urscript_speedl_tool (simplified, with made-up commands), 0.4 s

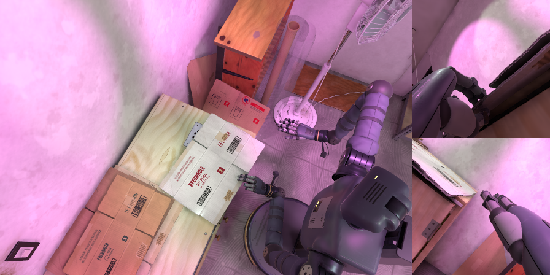R 438 1369 567, -56 81 18, -77 -59 24, 30, tips 55 104 74, 27 143 97, 5 154 102, -18 145 97, -40 123 85. L 169 1358 334, -96 18 22, 17 98 -4, 2, tips 16 -42 120, 23 -59 124, 6 -59 123, -10 -40 63, -21 -39 57. Base. Camera 2161, 0 93 38, 100 0 0

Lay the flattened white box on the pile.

right: speedl(in_tool([0.000, 0.000, 0.000, 0.00, 0.00, 0.00]), a=5)
right: rq_move(177)
right: set_thumb([0.000, 0.000, 0.000])
right: set_index([0.000, 0.000, 0.000])
right: set_middle([0.000, 0.000, 0.000])
right: set_ring([0.000, 0.000, 0.000])
right: set_little([0.000, 0.000, 0.000])
left: speedl(in_tool([0.000, -0.070, -0.012, 0.21, 0.01, -0.07]), a=5)
left: rq_move(255)
left: set_thumb([-0.001, -0.004, -0.001])
left: set_index([0.000, 0.007, -0.002])
left: set_middle([0.001, 0.006, -0.001])
left: set_ring([0.000, 0.001, -0.010])
left: set_little([0.000, 0.000, -0.007])
set_base([0.000, 0.000, 0.000])
